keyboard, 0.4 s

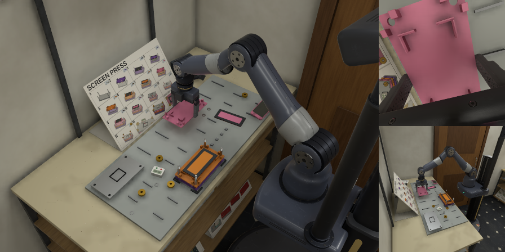R -23 1079 1180, 0 100 0, 80 0 -59, 99. Base. Camera 1153, 0 71 71, 100 1 0

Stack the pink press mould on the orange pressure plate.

> d17 r28 s85 x9
